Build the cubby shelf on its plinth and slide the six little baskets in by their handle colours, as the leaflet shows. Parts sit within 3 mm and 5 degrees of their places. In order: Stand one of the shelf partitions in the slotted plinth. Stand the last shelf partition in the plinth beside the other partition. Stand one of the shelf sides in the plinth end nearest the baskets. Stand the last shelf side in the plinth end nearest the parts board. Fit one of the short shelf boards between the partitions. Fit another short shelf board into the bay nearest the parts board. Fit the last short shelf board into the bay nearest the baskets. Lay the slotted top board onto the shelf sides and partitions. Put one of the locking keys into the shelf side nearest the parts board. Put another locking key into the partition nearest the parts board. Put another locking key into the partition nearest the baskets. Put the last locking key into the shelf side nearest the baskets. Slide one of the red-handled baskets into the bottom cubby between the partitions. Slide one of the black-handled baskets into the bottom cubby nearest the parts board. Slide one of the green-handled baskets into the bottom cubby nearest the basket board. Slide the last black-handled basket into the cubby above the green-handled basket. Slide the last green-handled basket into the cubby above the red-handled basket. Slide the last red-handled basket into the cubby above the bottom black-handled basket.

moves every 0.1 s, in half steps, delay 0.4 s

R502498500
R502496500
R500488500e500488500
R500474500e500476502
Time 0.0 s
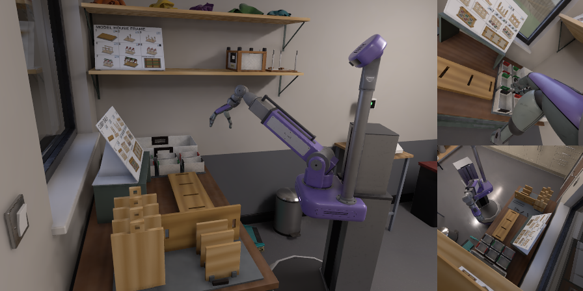C518 R507603662500600500401500511093t515490622i521603619m504605623r487605619l472601598e553567652

R500460500e500462502
R502452500e500454500
R502446500e500448500
R502446500e500448500
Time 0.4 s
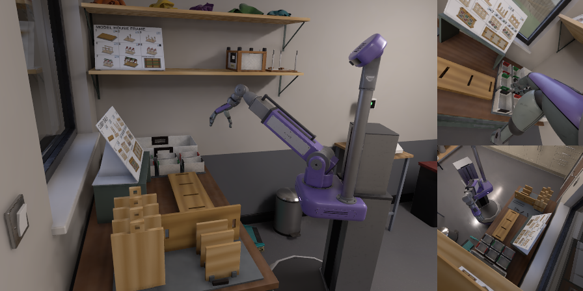C518 R506602662500600500401500511093t515490622i521603619m504605623r487605619l472601598e553566652

R502452500e500454500
R502458500e500460500
R502464500e502464500
R500462500e500462500
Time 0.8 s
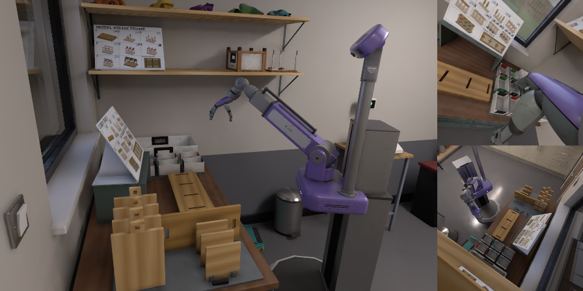C518 R507592662500600500401500511093t515490622i521603619m504605623r487605619l472601598e552556652

R500458500e500458500
R500454500e500454500
R502452500e500454500
R502456500e500458500
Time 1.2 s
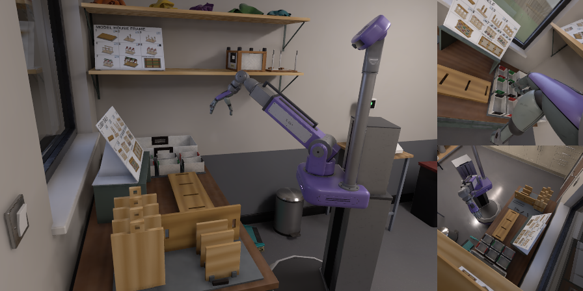C518 R507583662500600500401500511093t515490622i521603619m504605623r487605619l472601598e553548652

R502462500e502462500
R502462500e500462500
R502456500e500456500
R502454500e500454500
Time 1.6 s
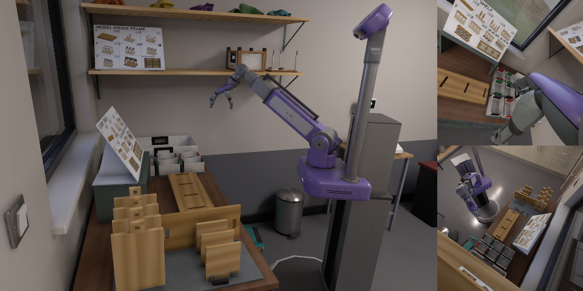C518 R507574662500600500401500511093t515490622i521603619m504605623r487605619l472601598e552539652

R500458500e500458500
R500468500e500468500
R500482500e500482500
hold
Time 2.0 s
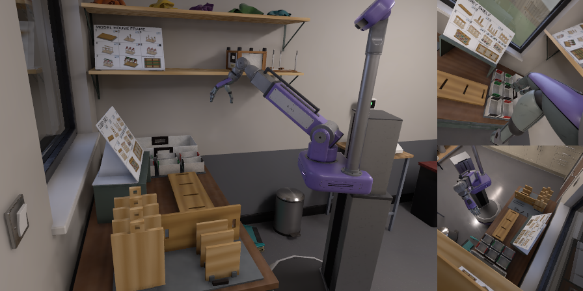C518 R507566662500600500401500511093t515490622i521603619m504605623r487605619l472601598e553530652

R502498500
hold
hold
hold
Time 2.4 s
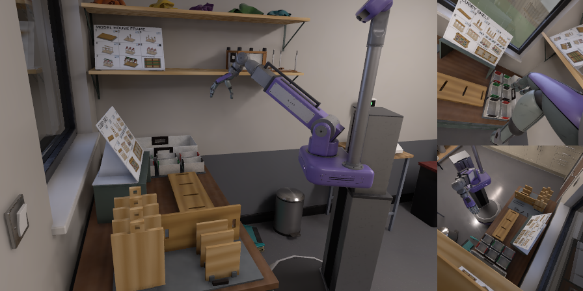C518 R506560662500600500401500511093t515490622i521603619m504605623r487605619l472601598e553524652

B502500504
B509502516
B518505532
B527507548
B534509560
